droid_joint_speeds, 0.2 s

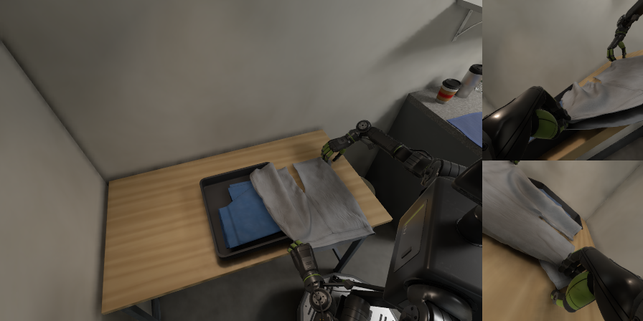R joints 1 50 18 64 98 -78 -85, 398 -506 21, 18 19 -96, 66 70 26, 36, tips 16 21 124, 21 72 125, 4 73 125, -12 73 122, -28 76 109. L joints 13 53 -61 129 -27 -21 65, 349 41 85, 42 -46 -78, -54 57 -62, 0, tips 12 -43 123, 21 -49 125, 4 -52 127, -12 -47 122, -27 -49 109. Torso joints 453. Base. Camera 305 466 1029, 37 -55 -75, -86 -52 -4

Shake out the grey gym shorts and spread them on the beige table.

[0.01, 0.00, 0.00, -0.03, 0.00, 0.00, -0.02, 0.62, 0.000, 0.000, 0.000, 0.000, 0.000, 0.000, 0.000, 0.000, 0.000, 0.000, 0.000, 0.000, 0.000, 0.000, 0.000, 0.00, 0.00, 0.00, 0.00, 0.00, 0.00, 0.00, 1.00, 0.000, 0.000, 0.000, 0.000, 0.000, 0.000, 0.000, 0.000, 0.000, 0.000, 0.000, 0.000, 0.000, 0.000, 0.000, 0.000, 0.000, 0.000, 0.00]
